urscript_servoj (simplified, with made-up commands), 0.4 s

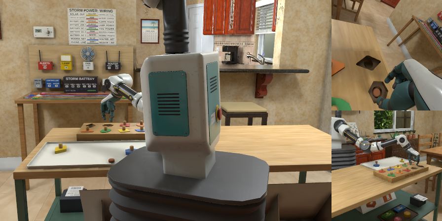R joints 49 43 60 30 -72 1, 576 -612 76, 1 1 -100, 93 -38 0, 21, tips 14 22 125, 15 71 126, 6 43 74, -10 41 65, -21 39 58. Torso joints 283. Base. Camera -231 794 461, 32 -92 -21, -94 -33 2
servoj([0.8554, 0.7418, 1.0426, 0.5323, -1.2600, 0.0217])
rq_move(200)
set_thumb([0.014, 0.022, 0.125])
set_index([0.015, 0.071, 0.126])
set_middle([0.006, 0.043, 0.074])
set_ring([-0.010, 0.041, 0.065])
set_little([-0.021, 0.039, 0.058])
set_torso([0.283])
set_base([0.000, 0.000, 0.0000])

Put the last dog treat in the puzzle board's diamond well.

servoj([0.6174, 0.9166, 1.3733, 0.9811, -1.3403, -0.1068])
rq_move(205)
set_thumb([0.015, 0.023, 0.125])
set_little([-0.021, 0.039, 0.059])
